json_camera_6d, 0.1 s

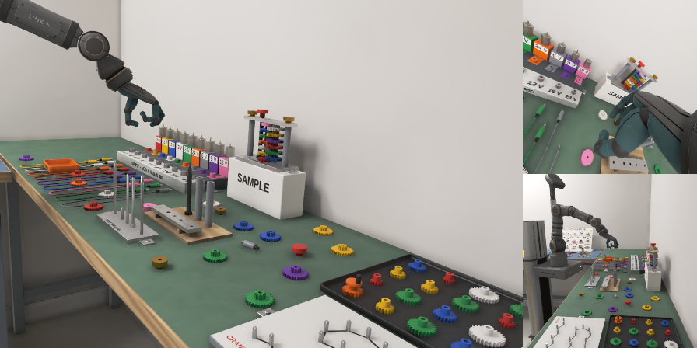R -286 -113 1092, -7 94 34, 97 -1 23, 15, tips 14 20 91, 14 58 92, 5 36 63. Base. Camera 333, 7 -97 -22
{"arm": {"position": [-0.286, -0.113, 1.092], "rotation": [-0.223, -0.345, 0.912, 0.972, -0.012, 0.234], "gripper": 0.015, "thumb": [0.014, 0.020, 0.091], "index": [0.014, 0.058, 0.092], "middle": [0.005, 0.036, 0.063]}, "base": [0.000, 0.000, 0.000]}

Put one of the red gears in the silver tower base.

{"arm": {"position": [-0.315, -0.103, 1.157], "rotation": [-0.171, -0.376, 0.911, 0.983, -0.006, 0.181], "gripper": 0.015, "thumb": [0.014, 0.020, 0.091], "index": [0.014, 0.059, 0.091], "middle": [0.005, 0.036, 0.062]}, "base": [0.000, 0.000, 0.000]}
